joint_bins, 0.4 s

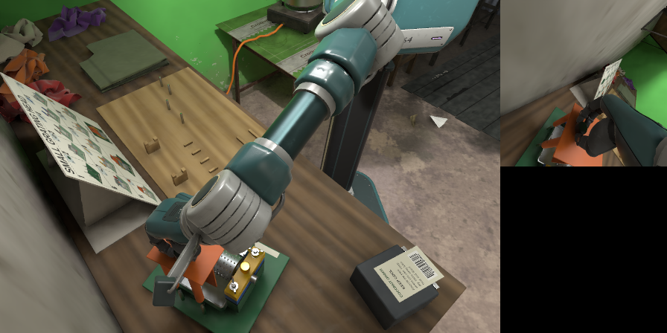R joints 107 11 130 42 8 78 -89, 571 -540 1036, -5 3 -100, -58 -82 0, 15, tips 14 31 124, 24 61 125, 5 59 125, -10 43 56, -22 42 51. Torso joints 706. Base. Camera 837 -440 1556, -64 4 -77, 8 100 -2

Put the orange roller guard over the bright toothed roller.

120 129 130 127 131 122 132 1 128 128 128 128 128 128 128 128 128 128 128 128 128 128 128 128 128 128 128
